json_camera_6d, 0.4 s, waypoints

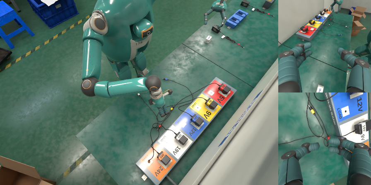R 117 99 1000, 23 60 77, 44 64 -63, 21, tips 0 -21 128, 12 17 130, -12 17 130. L 461 -430 1156, -33 94 4, -92 -33 22, 68, tips 0 43 145, 12 -42 146, -12 -42 146. Base. Camera 1841, -3 -50 -86
{"right": {"position": [0.117, 0.099, 1.000], "rotation": [0.869, -0.482, 0.111, 0.436, 0.641, -0.631], "gripper": 0.021, "thumb": [0.000, -0.021, 0.128], "index": [0.012, 0.017, 0.130], "middle": [-0.012, 0.017, 0.130]}, "left": {"position": [0.461, -0.430, 1.156], "rotation": [-0.225, -0.038, -0.974, -0.917, -0.331, 0.224], "gripper": 0.068, "thumb": [0.000, 0.043, 0.145], "index": [0.012, -0.042, 0.146], "middle": [-0.012, -0.042, 0.146]}, "base": [0.000, 0.000, 0.000]}

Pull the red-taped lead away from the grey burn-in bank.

{"right": {"position": [0.155, 0.105, 1.054], "rotation": [0.696, -0.635, 0.334, 0.680, 0.436, -0.590], "gripper": 0.023, "thumb": [0.000, -0.020, 0.129], "index": [0.012, 0.019, 0.131], "middle": [-0.012, 0.019, 0.131]}, "left": {"position": [0.461, -0.430, 1.156], "rotation": [-0.225, -0.038, -0.974, -0.917, -0.331, 0.224], "gripper": 0.068, "thumb": [0.000, 0.042, 0.145], "index": [0.012, -0.042, 0.146], "middle": [-0.012, -0.042, 0.146]}, "base": [0.000, 0.000, 0.000]}
